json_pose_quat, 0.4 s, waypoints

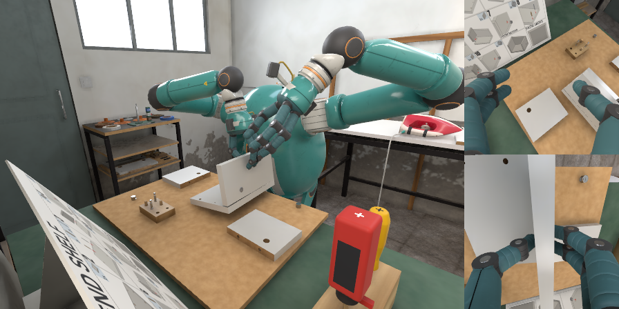R 366 153 143, 1 24 -97, -2 97 24, 12, tips 0 -13 144, 12 16 146, -12 15 146. L 495 279 261, 52 -47 -71, -64 -77 4, 80, tips 0 49 146, 12 -48 147, -12 -48 147. Base. Camera 874 567 391, -69 -64 -32, -67 74 -3
{"right": {"position": [0.366, 0.153, 0.143], "rotation": [0.007, -0.010, 0.993, 0.119], "gripper": 0.012, "thumb": [0.000, -0.013, 0.144], "index": [0.012, 0.016, 0.146], "middle": [-0.012, 0.015, 0.146]}, "left": {"position": [0.495, 0.279, 0.261], "rotation": [0.148, 0.871, -0.308, 0.353], "gripper": 0.080, "thumb": [0.000, 0.049, 0.146], "index": [0.012, -0.048, 0.147], "middle": [-0.012, -0.048, 0.147]}, "base": [0.000, 0.000, 0.000]}

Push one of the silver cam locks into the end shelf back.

{"right": {"position": [0.365, 0.173, 0.120], "rotation": [0.006, -0.011, 0.999, 0.030], "gripper": 0.000, "thumb": [0.000, 0.011, 0.131], "index": [0.012, -0.008, 0.134], "middle": [-0.012, -0.008, 0.135]}, "left": {"position": [0.530, 0.368, 0.284], "rotation": [0.101, 0.881, -0.219, 0.407], "gripper": 0.081}}
